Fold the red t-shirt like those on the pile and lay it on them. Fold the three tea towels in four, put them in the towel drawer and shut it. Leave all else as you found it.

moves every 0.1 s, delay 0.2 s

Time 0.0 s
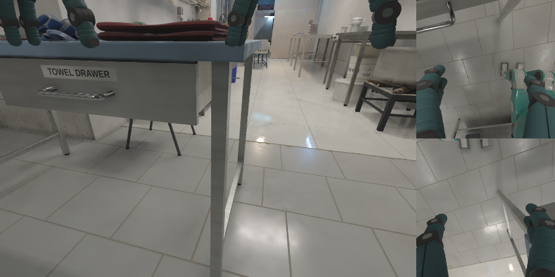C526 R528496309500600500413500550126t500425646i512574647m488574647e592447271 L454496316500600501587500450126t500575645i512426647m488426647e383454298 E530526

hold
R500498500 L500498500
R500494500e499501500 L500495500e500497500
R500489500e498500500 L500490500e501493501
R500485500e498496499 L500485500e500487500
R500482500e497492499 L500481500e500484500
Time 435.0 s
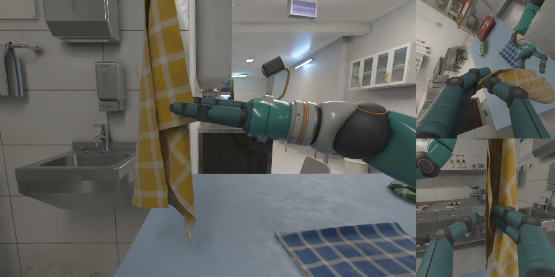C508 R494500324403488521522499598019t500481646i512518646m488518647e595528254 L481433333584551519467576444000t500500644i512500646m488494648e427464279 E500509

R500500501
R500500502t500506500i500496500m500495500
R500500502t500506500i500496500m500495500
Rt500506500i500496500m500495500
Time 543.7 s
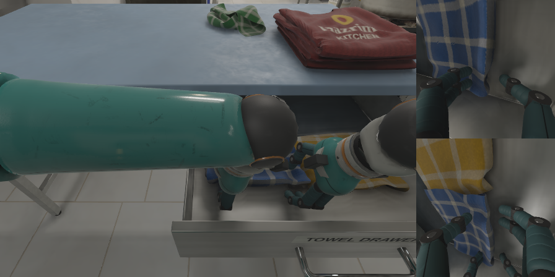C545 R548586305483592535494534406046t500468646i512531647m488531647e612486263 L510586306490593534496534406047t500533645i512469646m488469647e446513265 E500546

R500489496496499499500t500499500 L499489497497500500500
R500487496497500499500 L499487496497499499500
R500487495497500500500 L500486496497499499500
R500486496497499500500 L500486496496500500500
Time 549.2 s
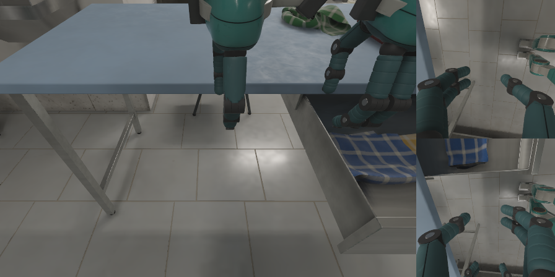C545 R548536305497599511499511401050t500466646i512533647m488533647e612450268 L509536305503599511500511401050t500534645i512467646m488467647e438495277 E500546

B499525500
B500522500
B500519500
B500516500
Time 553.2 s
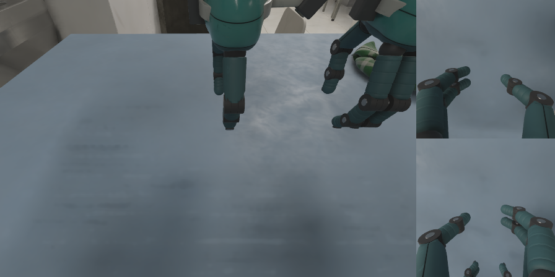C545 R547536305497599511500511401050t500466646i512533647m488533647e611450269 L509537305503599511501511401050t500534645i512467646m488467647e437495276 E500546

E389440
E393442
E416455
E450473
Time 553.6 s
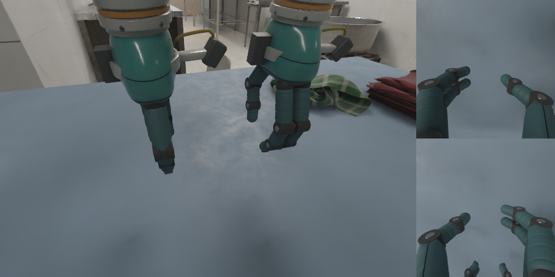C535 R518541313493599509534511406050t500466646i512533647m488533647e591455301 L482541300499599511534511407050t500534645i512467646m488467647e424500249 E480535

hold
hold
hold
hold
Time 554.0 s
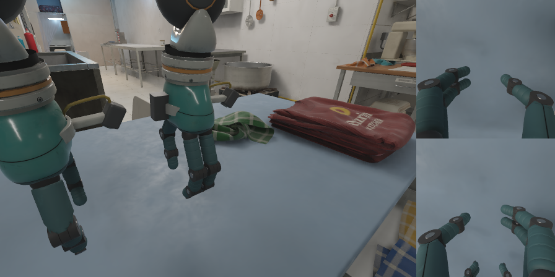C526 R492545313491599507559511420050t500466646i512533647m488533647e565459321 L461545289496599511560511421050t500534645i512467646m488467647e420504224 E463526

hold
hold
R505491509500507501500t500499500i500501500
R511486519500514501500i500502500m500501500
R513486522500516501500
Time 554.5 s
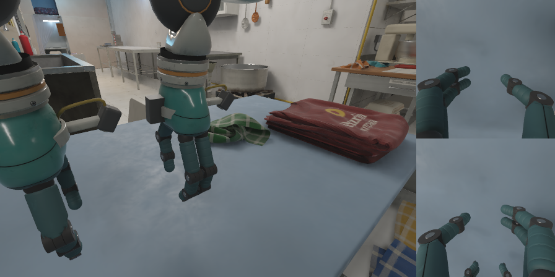C525 R492545313491599507558511420050t500466646i512533647m488533647e564459322 L461546289496599511560511421050t500534645i512467646m488467647e420504224 E463526

R513489521499516501500t500498500i500502500m500502500
R513489521499517501500
R513490521499517501500t500498500i500502500m500502500
R513489521499516501500
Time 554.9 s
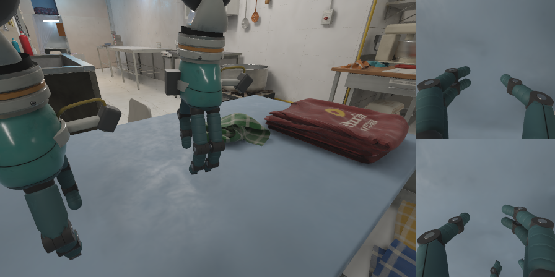C525 R497539322491599508536511408053t500464646i512535647m488535647e572456321 L461546289496599511560511421050t500534645i512467646m488467647e420504224 E463526

R513489521500516501500t500498500i500502500m500502500
R513489521500516501500
R513489521499516500500t500498500i500502500m500502500
R513489521499516500500
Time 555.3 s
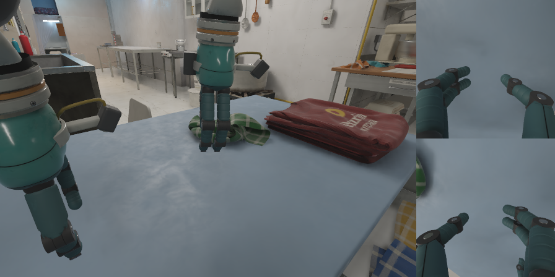C525 R503534331491599510512511401057t500462646i512536647m488536647e578454319 L461546289496599511560511421050t500534645i512467646m488467647e420504224 E463526

R513490521499516501500t500498500i500502500m500502500e508493496
R512493519499516502500t500499500
R511497518500515502500t500498500m500502500
R511500517499515501500t500499500i500501500
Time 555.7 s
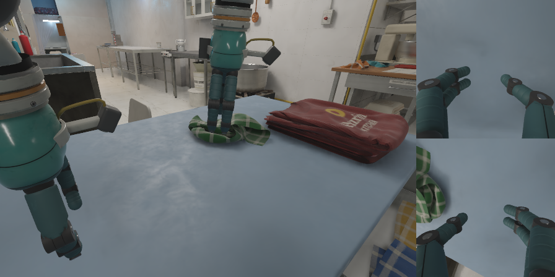C525 R509529341492599510487509401060t500461646i512538647m488538647e583452318 L460546289496599511560511421050t500534645i512467646m488467647e420504224 E463526

R511498518499515501500t500498500i500502500
R511498518500514502500t500499500m500501500
R511499517500514502500t500498500i500502500m500502500
R511499517499515502500t500499500
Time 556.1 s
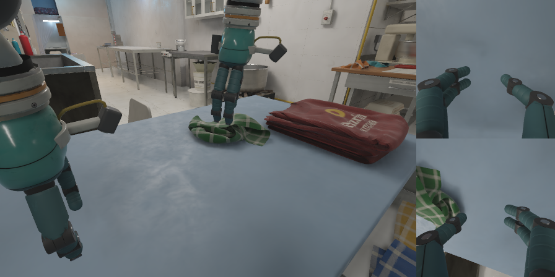C525 R514529349492599511465507407063t500459646i512539647m488539646e586452317 L461546289496599511560511421050t500534645i512467646m488467647e420504224 E463526

R511498518499515502500t500499500m500502500
R511498518499515502500t500499500i500501500
R511499517500514502500t500498500i500502500
R511499517500514502500m500501500
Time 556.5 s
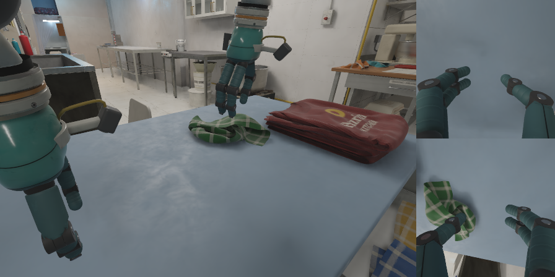C525 R519528356491599511445504417066t500458646i512541647m488541646e588452316 L461546289496599511560511421050t500534645i512467646m488467647e420504224 E463526

R510498517499515502500i500502500m500502500
R510498518499515502500t500499500e499498500
R510499516500513501500m500501500
R506499510500508501500
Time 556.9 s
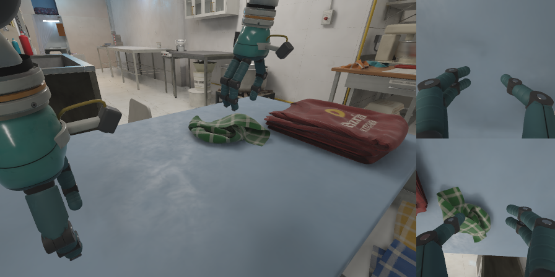C525 R524527364490599512427501432069t500457646i512542647m488542646e589453316 L460546289496599511560511421050t500534645i512467646m488467647e420504224 E463526

hold
hold
hold
R502503502499508500500t500503500i500498500m500498500
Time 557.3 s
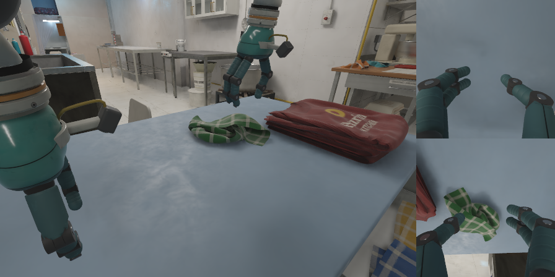C525 R526527368490599513421500439069t500456646i512543647m488543646e589452316 L460546289496599511560511421050t500534645i512467646m488467647e420504224 E463526

R504507504498515500500t500507500i500494500m500494500
R505509505498517500500t500504500i500497500m500497500
R505508506498518501500t500511498i500491499m500491499
R506508506498518501500t500502500i500498500m500498500
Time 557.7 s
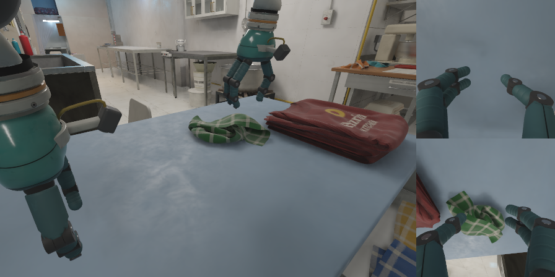C525 R527529369492599512413499451062t500460646i512540647m488540646e588453316 L460546289496599511560511421050t500534645i512467646m488467647e420504224 E463526

R506508505498518501500t500507499i500494499m500494499
R505508505498518500500t500498501i500500501m500500501
R504508505498518500500t500500501
R505509505497518501500i500499501m500499501e495501502
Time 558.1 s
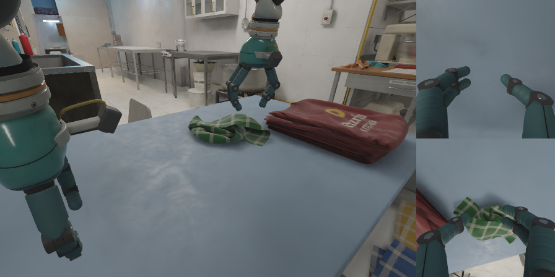C525 R529533371494599511403496477051t500467645i512534646m488534646e587455317 L461546289496599511560511421050t500534645i512467646m488467647e420504224 E463526

R506508506498517501500t500502500i500497500m500497500
R505507506498517501500t500505499i500496499m500496499
R505507505498518500500t500503500i500496500m500496500
R505509505498518500500t500505499i500496499m500496499
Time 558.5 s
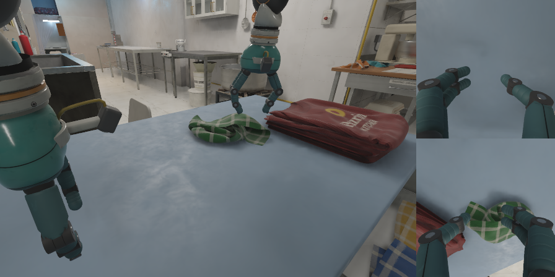C525 R532536374495600508400495508048t500467645i512533647m488533647e585456318 L461545289496599511560511421050t500534645i512467646m488467647e420504224 E463526

R505509505498517501500t500511498i500491499m500492499
R505508505498518501500t500502500i500498500m500499500
R505508505498518500500t500506499i500495499m500495499
R504508504498517500500t500497501i500500501m500500501
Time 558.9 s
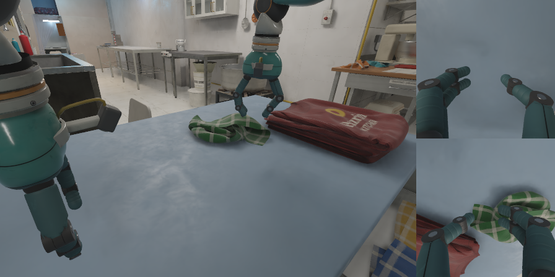C525 R534540376496600506406495535034t500475644i512526646m488527646e583459319 L460546289496599511560511421050t500534645i512467646m488467647e420504224 E463526

R504508503499515500500t500499501i500499501m500499501
R504508502499515500500t500501500i500499500m500499500
R503508502499515500500t500501500i500498500m500498500
R503508502499516499500t500503499i500497499m500497499e494502502
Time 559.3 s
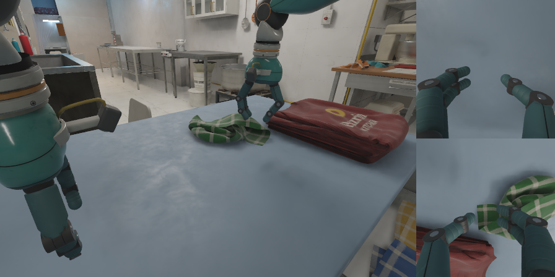C525 R536543377497600504416496554035t500474645i512526647m488526647e582461320 L461546289496599511560511421050t500534645i512467646m488467647e420504224 E463526

R503509502499516499500t500501500i500498500m500498500e493502502
R503508502499515500500t500504499i500497499m500497499
R504507502499515500500t500501501i500498501m500498501
R503509502499516499500t500503500i500498500m500498500
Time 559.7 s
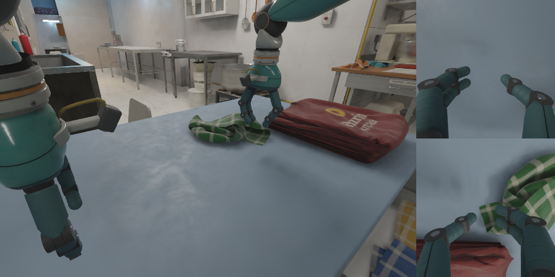C525 R537547378499600503432497573030t500476645i512523646m488524646e579462320 L461545289496599511560511421050t500534645i512467646m488467647e420504224 E463526

R503509502499516499500t500509498i500493499m500493499
R504508502499515500500t500501500i500498500m500499500
R503508502499514500500t500506499i500494499m500494499
R502510501499509500500t500496502i500502501m500501501
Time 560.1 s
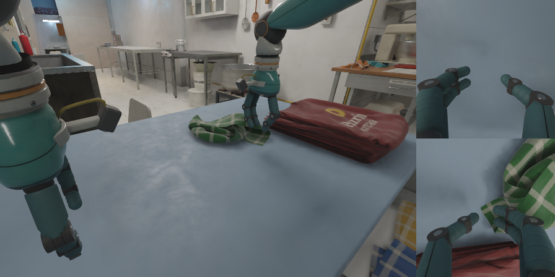C525 R539550379500600501451499587020t500482644i512519646m488519646e578465321 L461546289496599511560511421050t500534645i512467646m488467647e420504224 E463526

R501513500
R500514500m500503501
R499513500
R500509500t500499500
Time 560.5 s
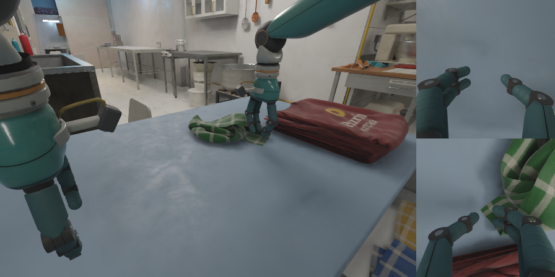C525 R539556379500600500461500592023t500480646i512520647m488520646e576469321 L461546289496599511560511421050t500534645i512467646m488467647e420504224 E463526

hold
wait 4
R501499500
hold
hold
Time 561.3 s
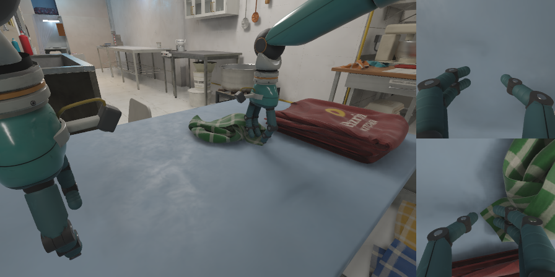C525 R539558380500600500461500592024t500479646i512520647m488520647e575470321 L461546289496599511560511421050t500534645i512467646m488467647e420504224 E463526

hold
R499503504
R498506509
R498508510
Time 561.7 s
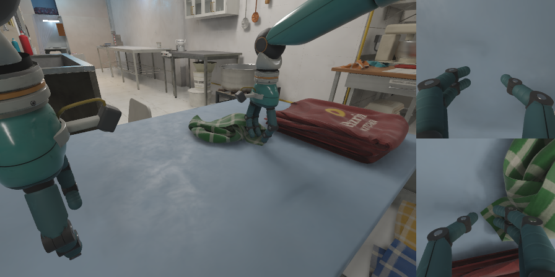C525 R540558380500600500461500592024t500479646i512520647m488520647e576470321 L461546289496599511560511421050t500534645i512467646m488467647e420504224 E463526

R499507509
R499505505
R499504502
R500504500
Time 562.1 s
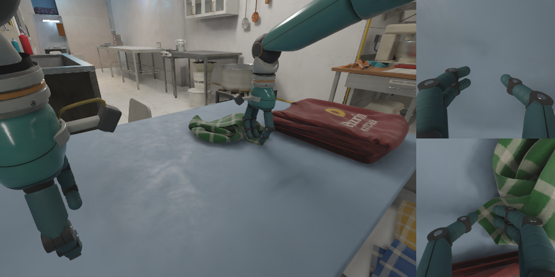C525 R539561384500600500461500592024t500479646i512520647m488520647e570475321 L461546289496599511560511421050t500534645i512467646m488467647e420504224 E463526

R500504500
R501504500i500501500
R501504499
hold
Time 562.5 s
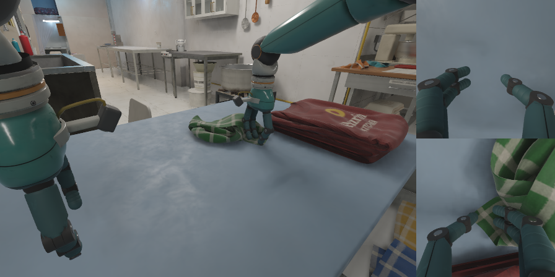C525 R539562384499600500461499592024t500479646i512519646m488520646e569476322 L460546289496599511560511421050t500534645i512467646m488467647e420504224 E463526

Ri500502501
Rt500504500i500497501m500496500
Rt500505500
Ri500496500m500495500
Rt500505500i500496500m500495500
Rt500504500i500496500m500496500
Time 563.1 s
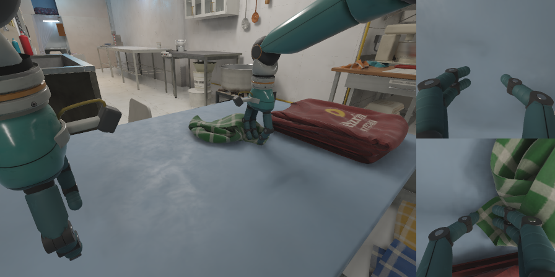C525 R539562384499600500461499592019t500482645i512518646m488518646e569476322 L461546289496599511560511421050t500534645i512467646m488467647e420504224 E463526

Rt500504500i500496500m500496500
Rt500504500i500496500m500496500
Rt500504501i500497501m500496501
Rt500504501i500497501m500496501
